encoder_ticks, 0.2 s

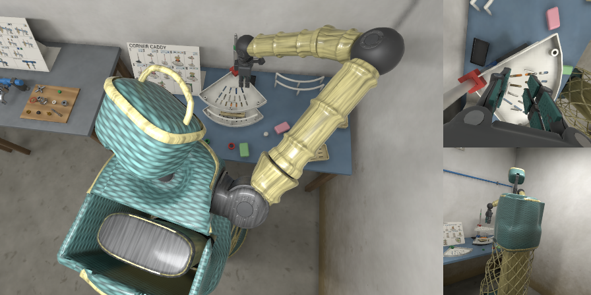R joints 121 26 50 114 106 57 -27, 658 -41 307, 3 1 -100, -98 -18 -3, 36. Torso joints 735. Base. Camera -36 -225 1297, 31 17 -94, 32 -94 -6
3421,2342,2612,3342,3259,2691,1739,36,735,0,0,2048

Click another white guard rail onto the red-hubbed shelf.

3422,2381,2605,3308,3272,2714,1668,36,735,0,0,2048
